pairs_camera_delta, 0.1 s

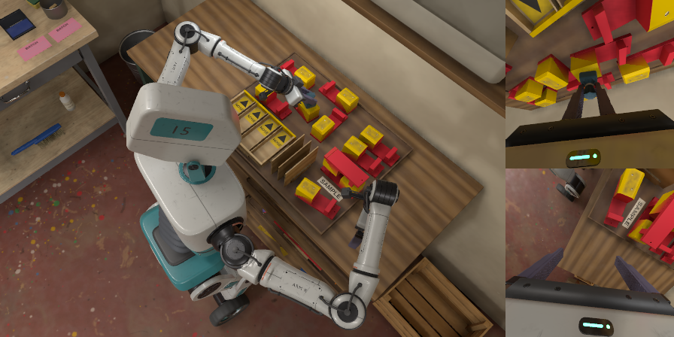R 332 173 1318, 1 43 90, 45 -81 38, 128. L 217 -264 1611, 61 11 78, -37 -83 41, 28. Base. Camera 1458, -2 -44 -90

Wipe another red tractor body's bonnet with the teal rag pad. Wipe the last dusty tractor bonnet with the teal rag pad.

R: position x=-2 y=-2 z=-1 rotation rx=-0.1 ry=+0.1 rz=-0.1 | L: position x=+3 y=+6 z=-2 rotation rx=-0.3 ry=+0.0 rz=+0.1 grip=-4 | base forward=+0 left=+0 turn_left=+0.0
